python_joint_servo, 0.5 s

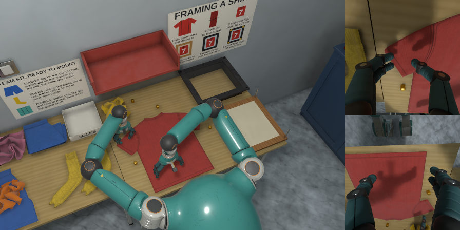R joints 138 30 -67 114 110 -94 25, 305 72 126, -1 -1 -100, -2 100 0, 116, tips 0 -67 146, 12 66 148, -12 66 148. L joints 116 64 -68 86 -86 97 -42, 594 204 55, -1 0 -100, -1 -100 0, 36, tips 0 27 145, 12 -26 147, -12 -26 147. Torso joints 287. Base. Camera -312 346 1491, 53 -25 -81, -41 -91 1
right.servo_j([2.411, 0.529, -1.161, 1.991, 1.922, -1.644, 0.443])
right.gripper.move(0.116)
right.move_thumb(0.000, -0.067, 0.146)
right.move_index(0.012, 0.066, 0.148)
right.move_middle(-0.012, 0.066, 0.148)
left.servo_j([2.025, 1.114, -1.187, 1.494, -1.498, 1.686, -0.730])
left.gripper.move(0.036)
left.move_thumb(0.000, 0.027, 0.145)
left.move_index(0.012, -0.026, 0.147)
left.move_middle(-0.012, -0.026, 0.147)
torso.move(0.287)
base.move(0.000, 0.000, 0.000)

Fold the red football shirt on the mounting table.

right.servo_j([2.392, 0.455, -1.204, 1.971, 1.862, -1.606, 0.474])
right.gripper.move(0.095)
right.move_thumb(0.000, -0.055, 0.146)
right.move_index(0.012, 0.054, 0.146)
right.move_middle(-0.012, 0.054, 0.146)
left.move_thumb(0.000, 0.028, 0.146)
